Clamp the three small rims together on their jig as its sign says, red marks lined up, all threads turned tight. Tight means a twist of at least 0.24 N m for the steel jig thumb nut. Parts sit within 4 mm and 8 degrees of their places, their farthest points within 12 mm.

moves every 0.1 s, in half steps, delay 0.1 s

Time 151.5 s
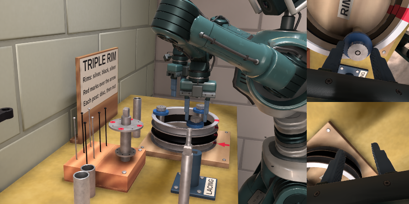C516 R530581549500600500565500576049e577512607 L539582482500600500600500497048e513501416

L500500500498392502500
L500500500498394502500e511478507
L500498502498394502500
L500498502498392502500
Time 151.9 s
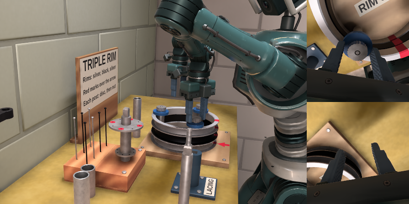C516 R530581549500600500565500576049e577513607 L539582482500600500573500568048e515496417

L500500500500398502500
L500500500500410502500e513476506
L500500500500436502500
L500500500500468500500
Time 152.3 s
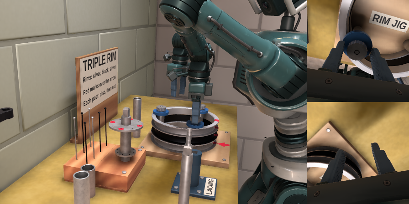C516 R530581549500600500565500576049e577513607 L539582482500600500512500599048e517492419

hold
hold
hold
L500500500500500500460
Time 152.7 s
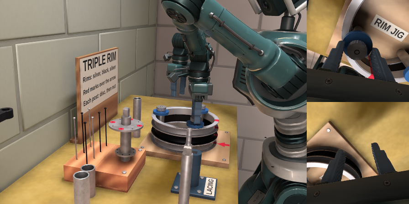C516 R530581549500600500565500576049e577513607 L539582482500600501504499600048e517492418

L500500500500500500460
L500500500500500500460
L500498504500502500466
hold
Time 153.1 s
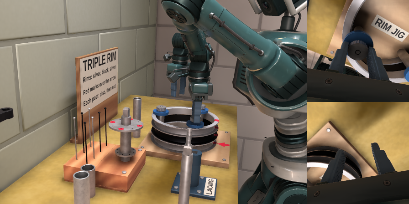C516 R530581549500600500565500576049e577513607 L539582482500600500504500600034e517492418

hold
L500498504500516500500
L500500504500548500500
L500500504500578500500
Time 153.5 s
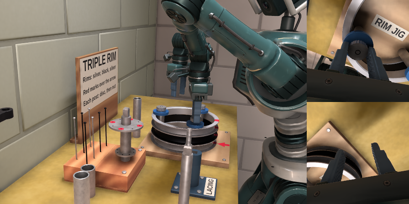C516 R530581549500600500565500576049e577513607 L539582482500600500513500599034e517493418

L500500504502596498500e489520495
L500500502502606498500
L500500502502608498500
L500500502502608496500e489524493
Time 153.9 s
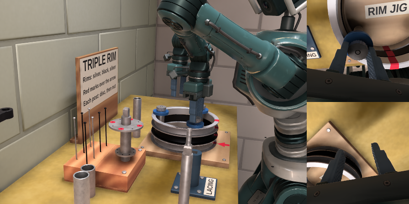C516 R530581549500600500565500576049e577513607 L539582482500600499567501575034e515496417

L500500502502608496500
L500500502504608497500
L500500502504608497500e493524491
L500500502503608494500
